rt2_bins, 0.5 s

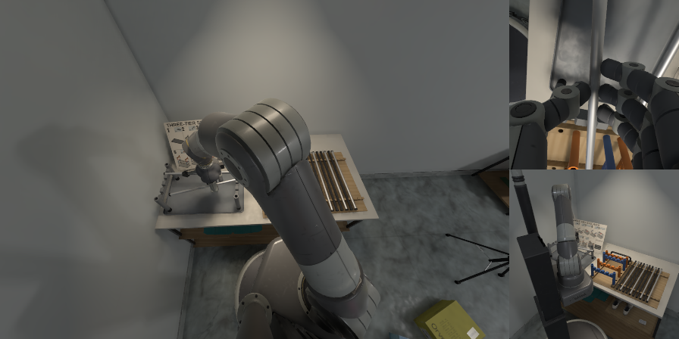R 284 519 200, 4 3 -100, 78 63 5, 7, tips 0 -16 175, 30 15 177, 0 15 177, -30 15 178. Base. Head 24 57. Camera 4 186 911, 50 22 -83, 41 -91 0

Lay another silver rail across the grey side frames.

0 92 179 129 123 136 86 255 128 128 128 128 128 128 128 128 128 128 126 128 128 128 128 128 128
